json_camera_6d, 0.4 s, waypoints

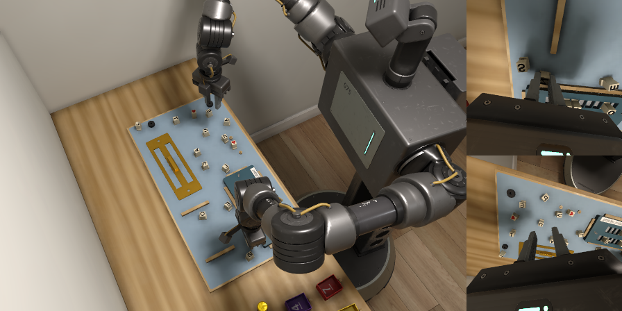R -66 -171 1385, 1 55 84, 82 47 -32, 31. L 49 249 1274, 1 55 84, -37 -78 51, 16. Base. Camera 2061, -1 -54 -84
{"right": {"position": [-0.066, -0.171, 1.385], "rotation": [0.567, -0.694, 0.445, 0.824, 0.470, -0.316], "gripper": 0.031}, "left": {"position": [0.049, 0.249, 1.274], "rotation": [-0.928, 0.319, -0.192, -0.372, -0.775, 0.510], "gripper": 0.016}, "base": [0.000, 0.000, 0.000]}

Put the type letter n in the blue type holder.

{"right": {"position": [-0.066, -0.171, 1.386], "rotation": [0.568, -0.692, 0.446, 0.823, 0.470, -0.318], "gripper": 0.031}, "left": {"position": [0.048, 0.244, 1.267], "rotation": [-0.928, 0.319, -0.191, -0.372, -0.775, 0.510], "gripper": 0.000}, "base": [0.000, 0.000, -0.001]}
